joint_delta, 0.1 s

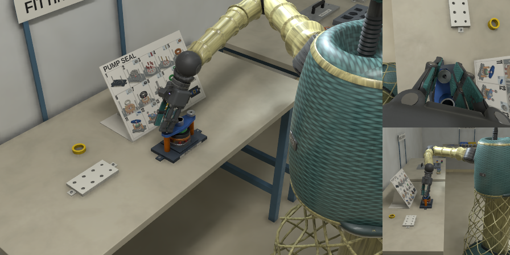R joints 122 90 45 139 68 60 -148, 530 -368 133, 38 15 -91, 38 -93 0, 29. Torso joints 730. Base. Camera 590 1017 1112, -9 -81 -58, -99 11 0

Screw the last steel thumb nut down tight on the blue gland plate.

R497497497499495496503490 B500500500
